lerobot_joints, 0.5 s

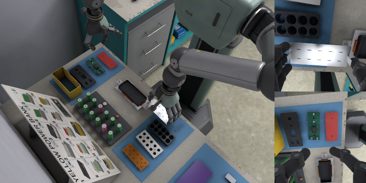R joints 137 48 -130 125 -70 23 -20, 437 -261 158, 0 1 -100, -100 0 0, 35, tips 0 -28 145, 23 101 130, 0 25 146, -23 101 130. L joints 118 25 -122 126 -59 8 -84, 413 103 61, 2 -2 -100, -1 -100 2, 113, tips 0 64 146, 23 -62 147, 0 -66 147, -23 -62 147. Torso joints 706. Base. Camera 853 336 968, -40 -34 -85, -72 69 6
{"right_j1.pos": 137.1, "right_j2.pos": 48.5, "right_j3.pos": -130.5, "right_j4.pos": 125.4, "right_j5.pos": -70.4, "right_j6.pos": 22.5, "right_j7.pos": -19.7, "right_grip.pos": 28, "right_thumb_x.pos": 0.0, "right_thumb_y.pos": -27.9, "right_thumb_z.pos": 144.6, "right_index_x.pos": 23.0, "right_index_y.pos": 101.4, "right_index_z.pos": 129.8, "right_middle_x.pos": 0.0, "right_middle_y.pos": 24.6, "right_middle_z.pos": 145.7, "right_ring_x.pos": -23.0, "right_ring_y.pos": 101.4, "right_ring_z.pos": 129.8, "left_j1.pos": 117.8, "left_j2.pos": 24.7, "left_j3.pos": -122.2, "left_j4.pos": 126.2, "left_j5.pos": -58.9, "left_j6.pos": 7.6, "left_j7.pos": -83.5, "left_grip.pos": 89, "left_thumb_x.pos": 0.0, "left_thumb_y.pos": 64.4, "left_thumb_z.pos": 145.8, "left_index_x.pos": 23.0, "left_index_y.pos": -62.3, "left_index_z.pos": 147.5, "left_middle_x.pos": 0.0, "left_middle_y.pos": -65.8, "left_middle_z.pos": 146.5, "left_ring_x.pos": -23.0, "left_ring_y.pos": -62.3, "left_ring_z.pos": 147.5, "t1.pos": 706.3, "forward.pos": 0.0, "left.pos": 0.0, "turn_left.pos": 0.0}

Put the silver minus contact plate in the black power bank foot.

{"right_j1.pos": 137.1, "right_j2.pos": 48.5, "right_j3.pos": -130.5, "right_j4.pos": 125.4, "right_j5.pos": -70.4, "right_j6.pos": 22.5, "right_j7.pos": -19.7, "right_grip.pos": 21, "right_thumb_x.pos": 0.0, "right_thumb_y.pos": -23.8, "right_thumb_z.pos": 144.6, "right_index_x.pos": 23.0, "right_index_y.pos": 101.7, "right_index_z.pos": 130.6, "right_middle_x.pos": 0.0, "right_middle_y.pos": 19.9, "right_middle_z.pos": 146.2, "right_ring_x.pos": -23.0, "right_ring_y.pos": 101.7, "right_ring_z.pos": 130.6, "left_j1.pos": 113.8, "left_j2.pos": 8.1, "left_j3.pos": -115.9, "left_j4.pos": 114.8, "left_j5.pos": -58.5, "left_j6.pos": 8.6, "left_j7.pos": -75.5, "left_grip.pos": 77, "left_thumb_x.pos": 0.0, "left_thumb_y.pos": 59.7, "left_thumb_z.pos": 146.5, "left_index_x.pos": 23.0, "left_index_y.pos": -61.5, "left_index_z.pos": 147.5, "left_middle_x.pos": 0.0, "left_middle_y.pos": -60.0, "left_middle_z.pos": 147.5, "left_ring_x.pos": -23.0, "left_ring_y.pos": -61.5, "left_ring_z.pos": 147.5, "t1.pos": 706.1, "forward.pos": 0.0, "left.pos": 0.0, "turn_left.pos": 0.0}
